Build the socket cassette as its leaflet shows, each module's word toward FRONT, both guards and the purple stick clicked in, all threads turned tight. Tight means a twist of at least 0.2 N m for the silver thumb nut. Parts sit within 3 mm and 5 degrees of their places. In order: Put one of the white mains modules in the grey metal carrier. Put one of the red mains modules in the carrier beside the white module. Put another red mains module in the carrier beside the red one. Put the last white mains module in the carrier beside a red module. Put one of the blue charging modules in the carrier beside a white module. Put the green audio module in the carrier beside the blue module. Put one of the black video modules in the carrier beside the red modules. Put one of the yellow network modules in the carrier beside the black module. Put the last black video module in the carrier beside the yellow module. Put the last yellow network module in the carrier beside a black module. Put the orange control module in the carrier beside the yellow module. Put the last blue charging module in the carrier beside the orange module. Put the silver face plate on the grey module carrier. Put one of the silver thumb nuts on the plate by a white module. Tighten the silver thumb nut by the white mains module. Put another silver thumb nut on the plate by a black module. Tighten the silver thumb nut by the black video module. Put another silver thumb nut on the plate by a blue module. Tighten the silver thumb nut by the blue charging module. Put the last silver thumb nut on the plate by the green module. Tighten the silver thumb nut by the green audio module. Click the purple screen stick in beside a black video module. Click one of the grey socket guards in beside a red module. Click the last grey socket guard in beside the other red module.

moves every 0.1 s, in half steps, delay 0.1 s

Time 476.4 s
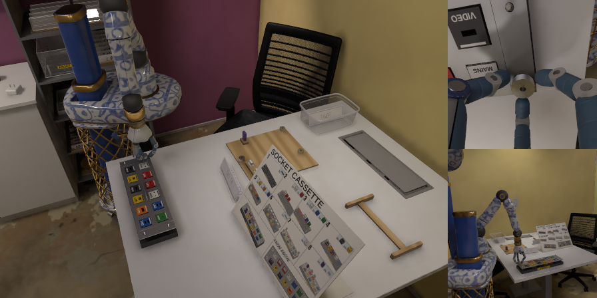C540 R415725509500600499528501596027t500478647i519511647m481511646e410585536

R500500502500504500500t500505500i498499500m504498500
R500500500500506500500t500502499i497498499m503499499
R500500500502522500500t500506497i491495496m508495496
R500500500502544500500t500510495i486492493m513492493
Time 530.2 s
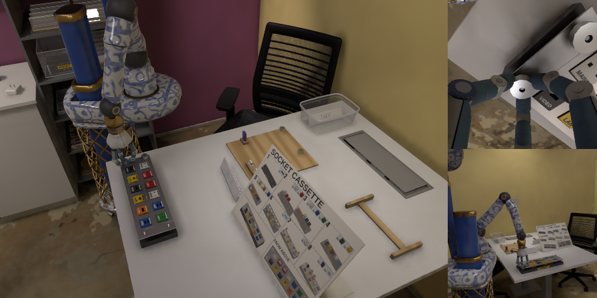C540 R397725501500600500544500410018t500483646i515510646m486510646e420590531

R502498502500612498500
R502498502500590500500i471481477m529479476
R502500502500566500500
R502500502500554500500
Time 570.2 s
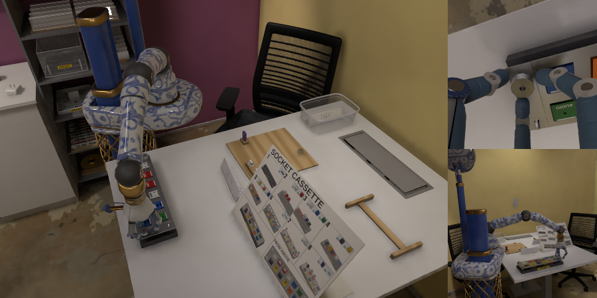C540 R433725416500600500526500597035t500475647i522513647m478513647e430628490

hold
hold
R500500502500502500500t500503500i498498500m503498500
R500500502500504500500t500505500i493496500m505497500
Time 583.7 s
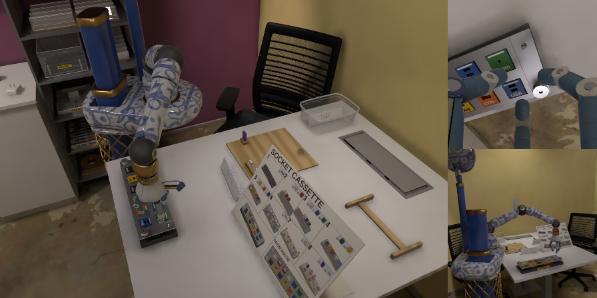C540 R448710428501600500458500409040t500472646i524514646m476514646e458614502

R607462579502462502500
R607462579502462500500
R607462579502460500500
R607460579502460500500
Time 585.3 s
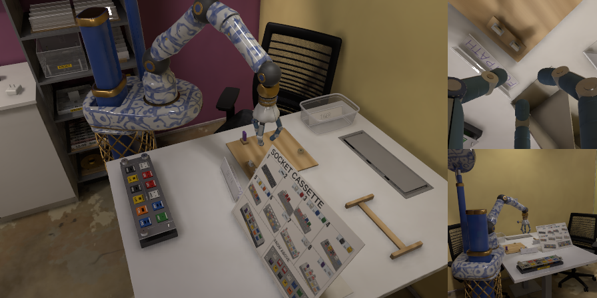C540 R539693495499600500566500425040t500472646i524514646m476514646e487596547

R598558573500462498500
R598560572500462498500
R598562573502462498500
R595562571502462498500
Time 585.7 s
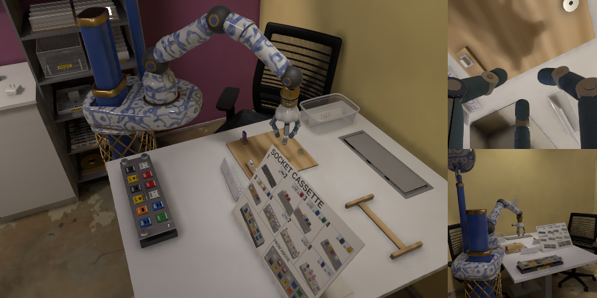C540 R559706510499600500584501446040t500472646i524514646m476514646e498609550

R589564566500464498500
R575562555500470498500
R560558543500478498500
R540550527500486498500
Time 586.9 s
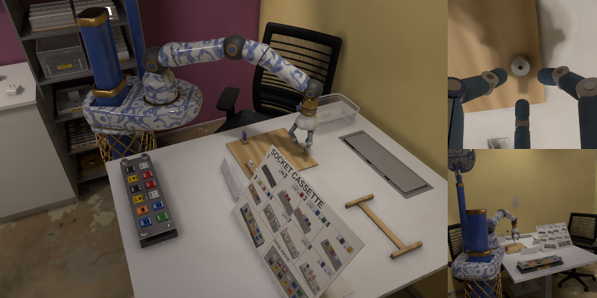C540 R578726525500600500595500470040t500472646i524514646m476514646e508632553

R497524504
R497528504
R496532502
R498528502
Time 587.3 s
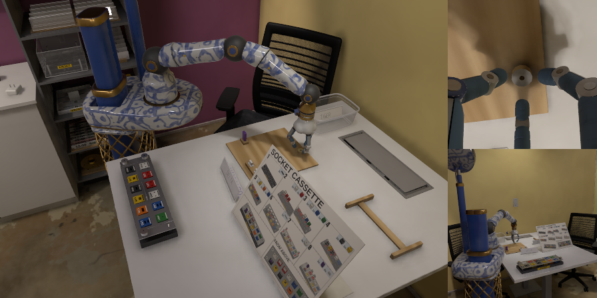C540 R577732526500600500596500471040t500472646i524514646m476514646e509634553

R500522500
R500514500
R500510500
hold
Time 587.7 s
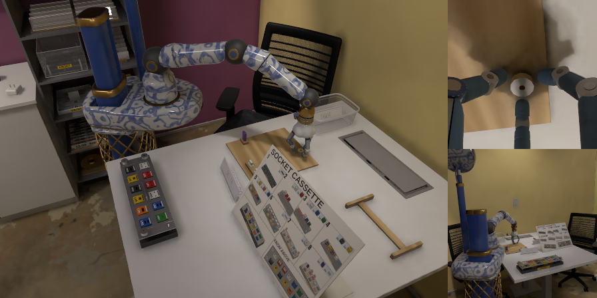C540 R577736526500600500596500471040t500472646i524514646m476514646e509636553

hold
hold
Rt500505500i496498500m504498500
hold
Ri496498500
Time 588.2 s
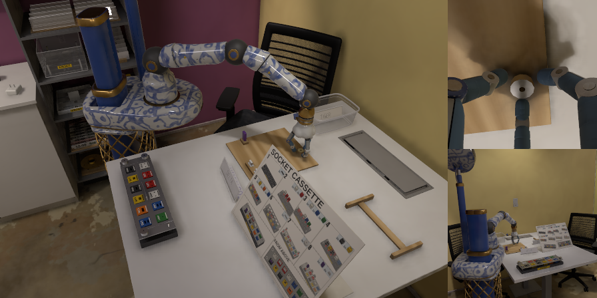C540 R577736526501600500596499471034t500476646i522513646m478513646e509636553

Rt500505500i496498500m504498500
Rt500505500i496498500m504498500
Ri496498500m504498500
Rt500505500i496497500m504498500
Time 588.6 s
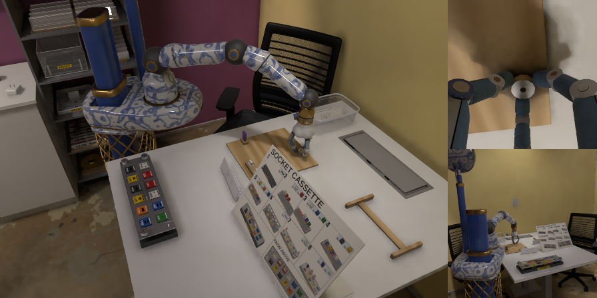C540 R577736526501600500596499471024t500481647i518511646m482511646e509636553

Rt500502500i496497500m504498500
Rt500503498i497498498m503498498
Rt500506496i492495495m508495495
Rt500511494i487492492m513492492
hold
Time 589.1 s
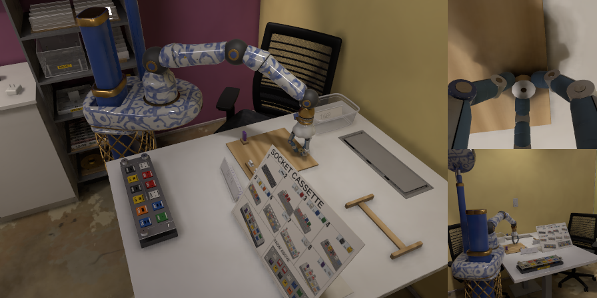C540 R577736526501600500596500471021t500482646i517510646m483509646e509636553

R500494500t500510496m512494494
R500488500t500509496
R496474499500498500500
R491460495500496500500
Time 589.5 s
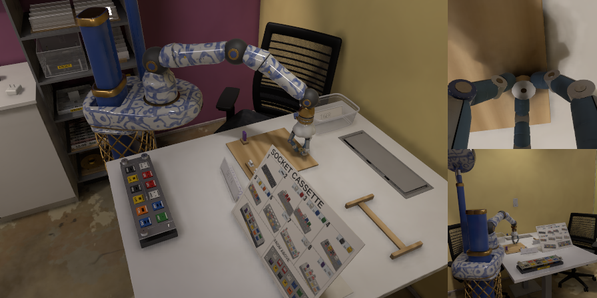C540 R577734526500600500596500471020t500483646i516510646m484509645e509634553

R480444484500492500500
R466434470500484500500
R448428456500476502500e469424490
R431428444500470502500e460418483
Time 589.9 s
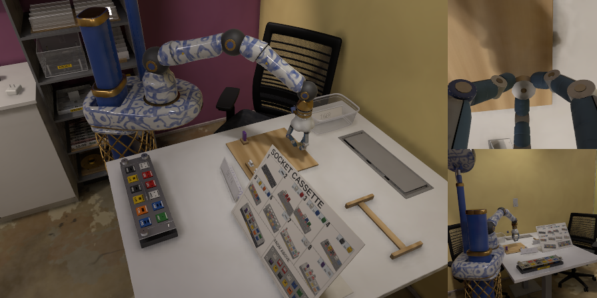C540 R572722521501600500598499480020t500483646i516510646m484509645e504620551

R422428437500466502500e448418472
R415426430498462502500
R413426430498462502500
R415426430500462502500
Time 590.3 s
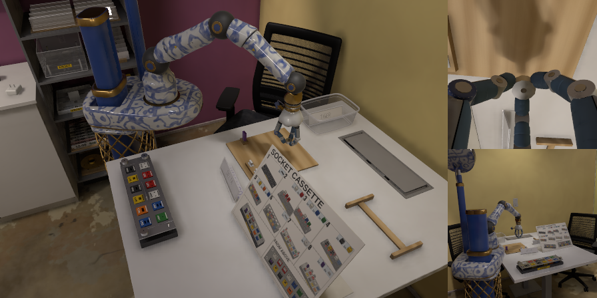C540 R555707508501600500600499505020t500483646i516510646m484509645e492603545

R414430428500462504500
R412436428500462504500
R410448427500462502500
R406460423500462502500
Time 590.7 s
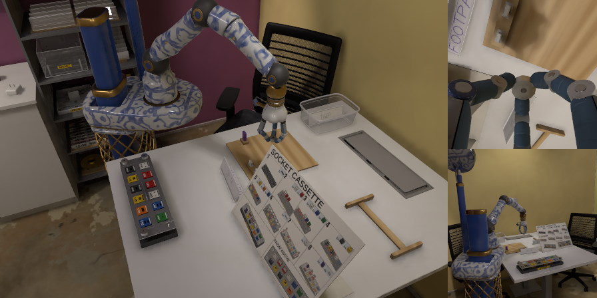C540 R537692493501600500594499533020t500483646i516510646m484509645e478592539

R404476421500464502500
R402490422500464502500
R399502418498462502500
R399512420498462502500m512495494
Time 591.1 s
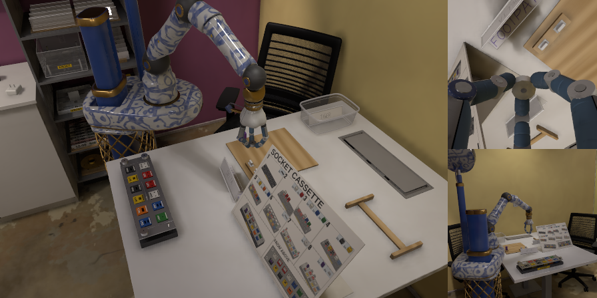C540 R516688476501600500582499557020t500483646i516510646m484509645e467589531

R402522422500464502500
R401530420500464502500
R403536419500462500500
R406538423500462500500
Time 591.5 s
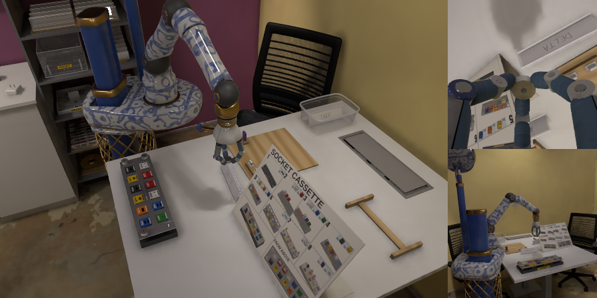C540 R495694459500600501563499578020t500483646i516510646m484509645e458593520

R404538423498462500500
R402540422498462500500
R402540422498464500500
R404540423498464502500
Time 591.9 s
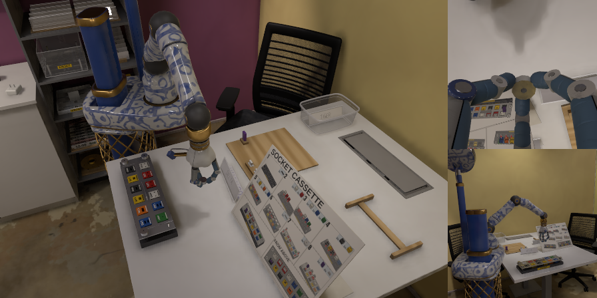C540 R474702443500600501539499592020t500483646i516509646m484509645e448601508

R410540428498464502500
R421544435498468500500
R437546449498476500500
R458544467498484500500
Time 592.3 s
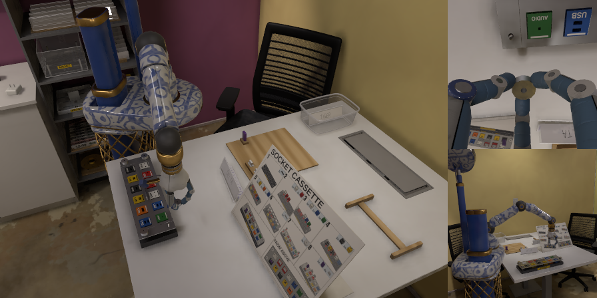C540 R456711428500600501515499599020t500483646i516509646m484509645e439613498

R477536481498490500500
R491528491
R500518498
hold
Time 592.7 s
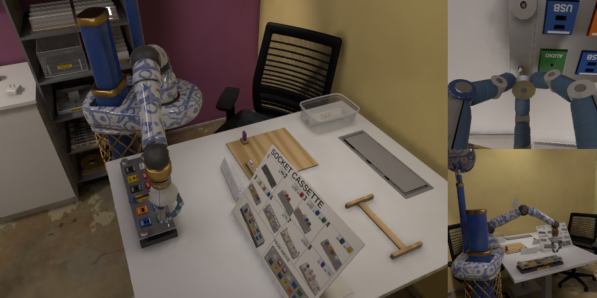C540 R451719425500600500509500600020t500483646i516509646m484509645e438618495

hold
hold
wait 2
R498504498
R498508496i486493493m512495495
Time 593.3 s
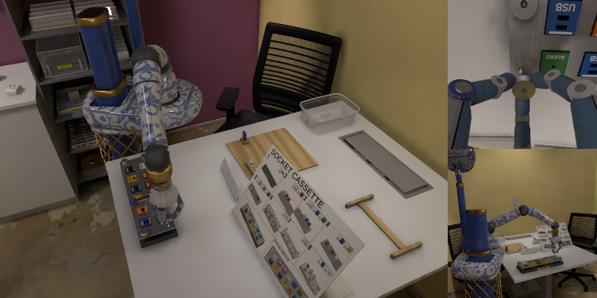C540 R451719425500600500509500600020t500483646i516509646m484509645e438618495

R497510494
R500508496
R500508498
R500508500
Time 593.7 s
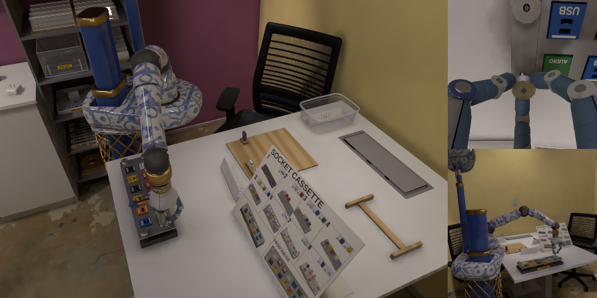C540 R451721424500600500509500600020t500483645i516510646m484509646e438620494

R500508500
R500508500
R500508500
R500510500
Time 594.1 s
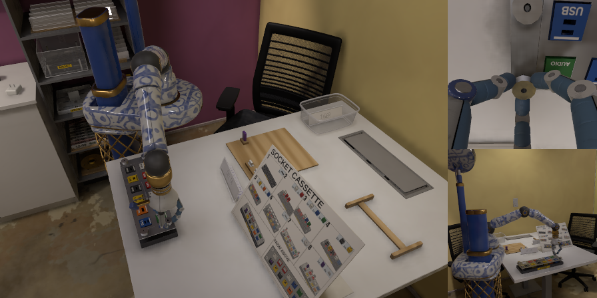C540 R451723424500600500509500600020t500483645i516510646m484509646e438621494

R500510500
R500508500
hold
hold
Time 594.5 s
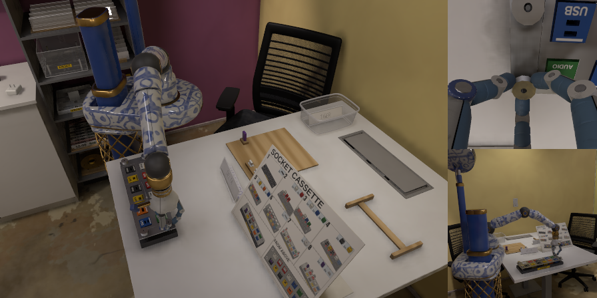C540 R451725424500600500509500600020t500483645i516510646m484509646e438622493

R500502500500522500500
R498502500500548500500
R498502502500578500500
R498502502500600500500e529500504
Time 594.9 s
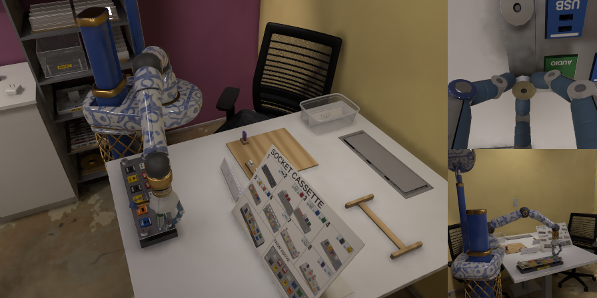C540 R451725424500600500532500595020t500483646i516510646m484510646e440622494

R498502502500610500500
R497502504500612500500
R497502504500612500500
R499502504500614500500
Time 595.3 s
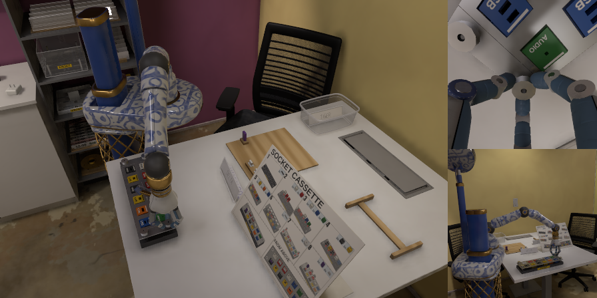C540 R450725424500600500590500544020t500483646i516510646m484510646e445622495

R499502504500614500500
R499502506500612500500
R501502506500612500500
R501502506500612500500
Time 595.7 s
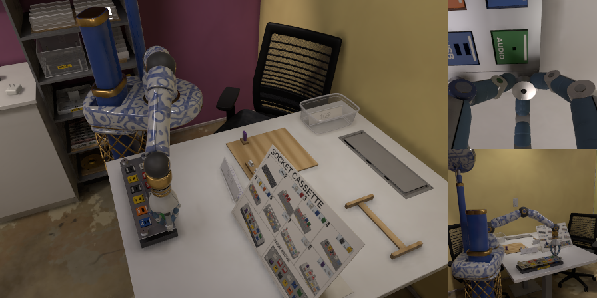C540 R450725424500600500593500463020t500483645i516510646m483510646e451622496

R500502504500612498500
R501502506500614498500e531510506
R503502506500612500500
R502502504502614500500
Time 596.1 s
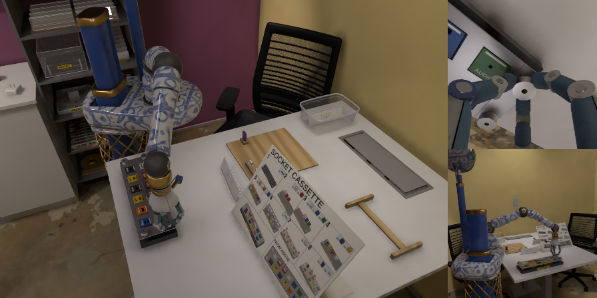C540 R450725425500600499536499407020t500484645i516511646m484511646e457624497

R502502504502612500500t500507497i487491493
R502502504500612500500m513492493
R502502502500614500500
R504502501500612500500
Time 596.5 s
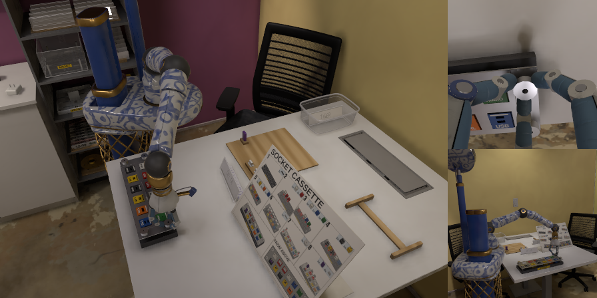C540 R451725425500600500456500410020t500484645i517510646m485511646e461627498

R504502501500612500500i485493493m511492494
R504502501500612500500
R502502502500612498500
R502502500500612498500
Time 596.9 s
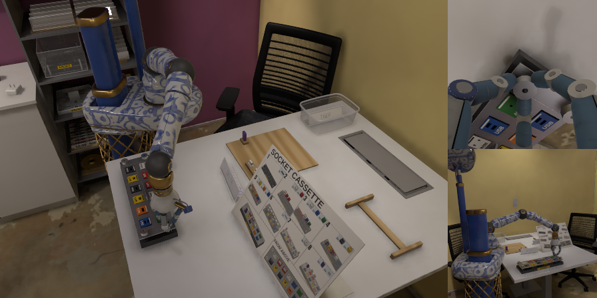C540 R451725424500600500404500471020t500484645i517510646m485511645e464630498

R502502500500612500500e519522504
R502502500500612500500
R500502500500614500500
R500502500500614500500i484494493m510492495
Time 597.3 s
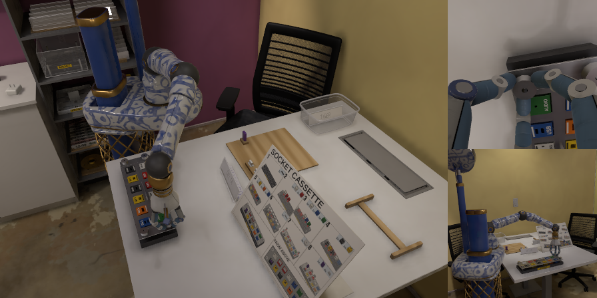C540 R451725424500600500414500550020t500483646i517510646m485510645e467634499

R500502502500612500500
R500502502500604500500
R500502502500566500500
R500502502500526500500
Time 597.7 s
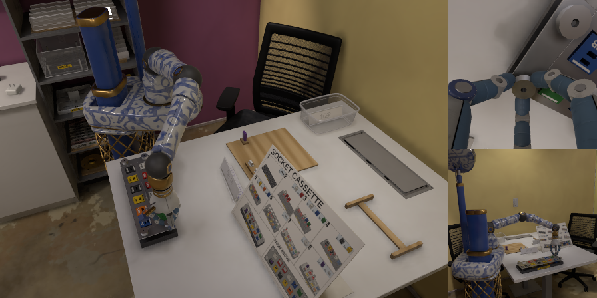C540 R451725423500600500472500596020t500483646i517509646m484509645e469636499

R500502502500506500500
hold
Rt501507497i488496494m508496496
R500502502502498500500t500502499i496498498m503499499
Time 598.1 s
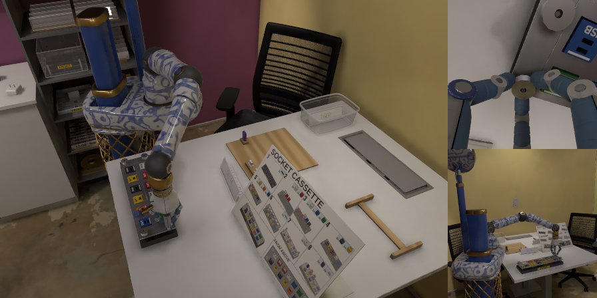C540 R451725423500600500477500597020t500482646i516509646m484508646e469636499

R500502502502490500500t500499500i501500500m499500500
R500502502500466500500t500499500i501501500m499501500
R500502502500438500500t500498500i502501500m499501500e500498500
R500502500500410500500t500498500i502501500m498502500
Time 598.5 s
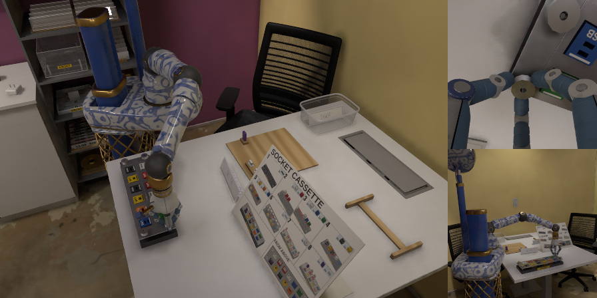C540 R451725424500600500460500592024t500481646i518511646m483509646e468636499

R500500500500392500500t500496500i503501500m497502500
R500498500500384500500t500497500i503501500
R502498500502382500500t500497500i502501500m498502500
R500500498502382500500t500498500m498501500
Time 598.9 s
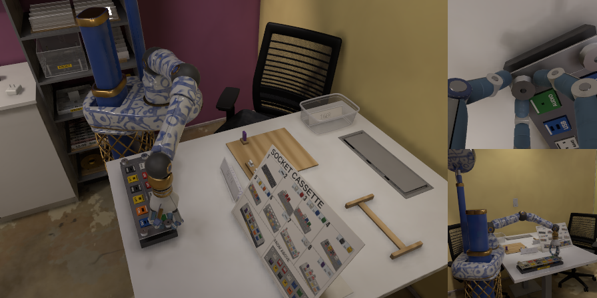C540 R451725424500600500407500536030t500477646i521512646m480511646e466632498

R500498500500382500500e487486496
R500498500500384500500m499501500
R500500500500384500500m499501501
R498500498500382500500
